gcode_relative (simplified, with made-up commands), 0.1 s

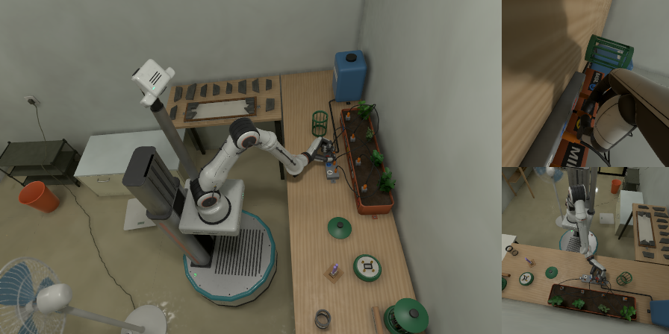R 669 373 56, 92 9 -37, -9 100 2, 0, tips 23 53 155, 26 78 157, 9 64 89, -15 61 80, -31 59 73. Base. Camera 503 -638 1402, -18 55 -81, 98 10 -14

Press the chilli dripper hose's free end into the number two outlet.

G91 G1 X-0.3 Y0.0 Z-0.2
